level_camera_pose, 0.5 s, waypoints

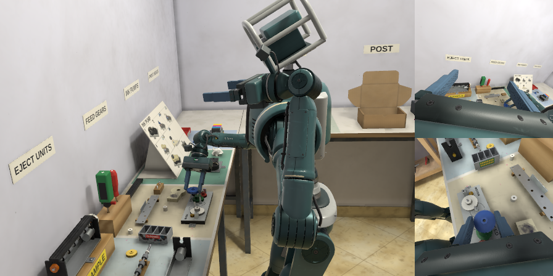R -98 701 1468, -22 75 -63, -95 0 32, 46. L 20 218 987, -85 12 51, 51 -3 86, 110. Base. Camera 780, -2 32 95, 100 6 0
R476675617478575437405500532046 L505555497415512551551497586110 B500500500

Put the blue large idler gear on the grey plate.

R477677604490575434401500515036
